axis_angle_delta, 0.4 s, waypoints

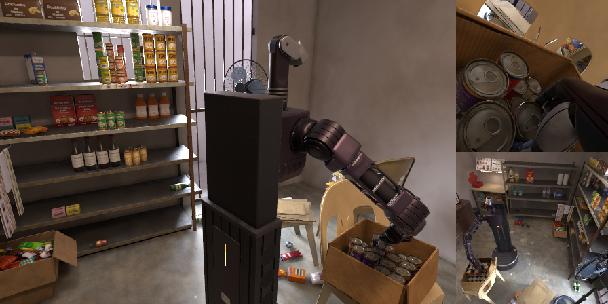R 469 -226 610, 0 0 -100, 69 72 0, 32, tips 13 10 105, 12 72 106, 5 36 63, -8 34 55, -18 33 50. Base. Camera -603 -556 1348, 60 74 -30, 77 -63 -1

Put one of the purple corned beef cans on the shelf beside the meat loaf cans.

position: 0.1 0.0 0.6; gripper: 1.5; thumb: 0.2 3.3 -0.8; index: 0.4 -3.3 -0.7; middle: 0.0 0.0 -0.5; ring: 0.0 0.0 -0.3; little: 0.1 0.1 -0.3
base: 0.0 0.0 0.0
